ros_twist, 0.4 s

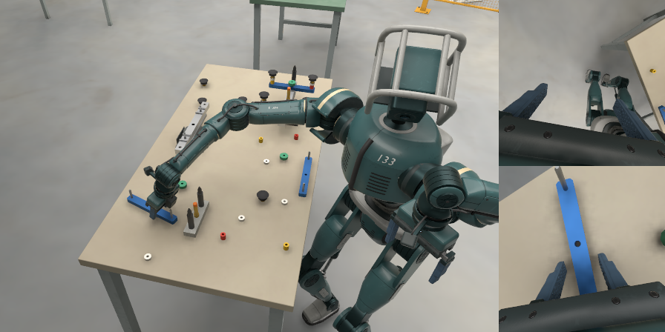R 621 -399 24, 16 -31 -94, -89 -46 0, 54. L 289 299 344, 0 0 -100, 0 -100 0, 110. Base. Camera 858 547 1065, -40 -63 -67, -85 53 1

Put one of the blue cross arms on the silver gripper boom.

right_twist: {linear: {x: 0.000, y: -0.001, z: -0.014}, angular: {x: 0.00, y: 0.00, z: 0.00}}
right_gripper: {position: 0.054}
left_twist: {linear: {x: 0.000, y: 0.000, z: 0.000}, angular: {x: 0.00, y: 0.00, z: 0.00}}
left_gripper: {position: 0.110}
cmd_vel: {linear: {x: 0.000, y: 0.000}, angular: {z: 0.000}}
